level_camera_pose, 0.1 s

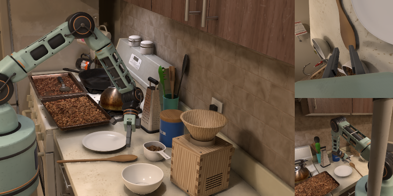R -59 756 1477, -4 70 -72, 3 72 70, 24. Camera 805, 1 34 94, 100 -3 0
R485689619496570428503572570024

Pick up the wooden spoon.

R479684617498582442499558582024
